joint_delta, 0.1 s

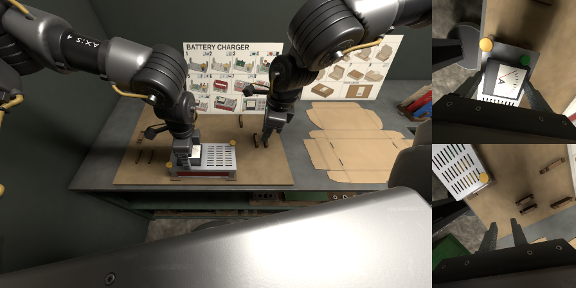R joints 124 36 -111 137 -70 18 126, 388 -230 168, 0 0 -100, 89 -45 0, 29. L joints 111 3 -105 118 -68 12 103, 397 25 111, 0 0 -100, 98 -20 0, 89. Torso joints 719. Base. Head -11 55. Camera 120 -14 544, 56 -11 -82, -19 -98 0

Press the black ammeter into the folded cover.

R500499500501500500502500 L519518509516498518501507 B500500500
